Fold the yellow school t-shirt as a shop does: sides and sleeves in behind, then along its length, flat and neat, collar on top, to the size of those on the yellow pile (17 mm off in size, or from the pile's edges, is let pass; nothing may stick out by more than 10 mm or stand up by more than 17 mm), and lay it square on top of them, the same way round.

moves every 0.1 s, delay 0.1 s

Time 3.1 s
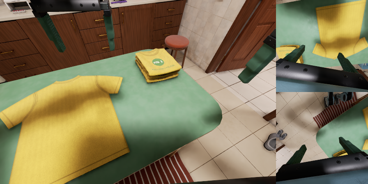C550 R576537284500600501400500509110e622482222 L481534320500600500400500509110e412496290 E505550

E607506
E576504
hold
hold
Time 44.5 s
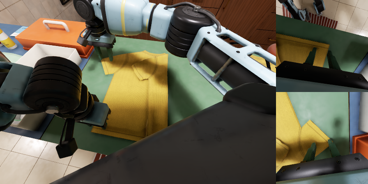C558 R454590355500600500401500514040e525538324 L464590276500600500401500514037e393520250 E472558

hold
hold
hold
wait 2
R507497500500500500496
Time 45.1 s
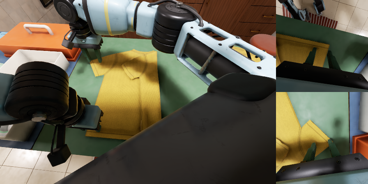C558 R450590353500600500401500510040e522538325 L463590275500600500401500511037e392520246 E470558

R515493500500500500491
R521490500
R523489499500500500494e528493511
R526490498e531494511
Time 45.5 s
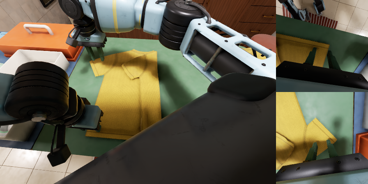C558 R457587353500600500401500510026e532537330 L462590275500600500401500511037e392520246 E470558

R529493498499500500497e532496511
R533497499
R535498499499500500497
R538500497
